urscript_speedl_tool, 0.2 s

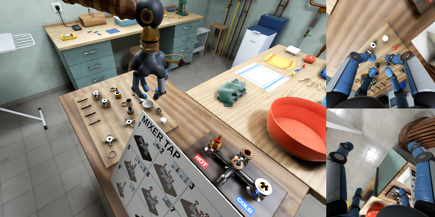R 298 246 -368, 0 100 0, -41 0 91, 195, tips 0 -110 179, 109 0 179, 0 109 179, -109 0 179. L -33 400 482, 0 100 0, 62 0 -78, 42, tips 0 31 179, 31 0 179, -1 -31 179, -31 1 178. Base. Camera 569, 3 71 70, 100 -4 0

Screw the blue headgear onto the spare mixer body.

speedl(in_tool([0.000, 0.000, 0.000, 0.00, 0.00, 0.00]), a=5) # right
rq_move(0) # right
set_thumb([0.000, 0.000, 0.000]) # right
set_index([0.000, 0.000, 0.000]) # right
set_middle([0.000, 0.000, 0.000]) # right
set_ring([0.000, 0.000, 0.000]) # right
speedl(in_tool([-0.049, -0.224, 0.033, -0.01, 0.01, -0.91]), a=5) # left
rq_move(199) # left
set_thumb([0.000, 0.000, 0.000]) # left
set_index([0.000, 0.000, 0.000]) # left
set_middle([0.000, 0.000, 0.000]) # left
set_ring([0.000, 0.000, 0.000]) # left
set_base([0.000, 0.000, 0.00])
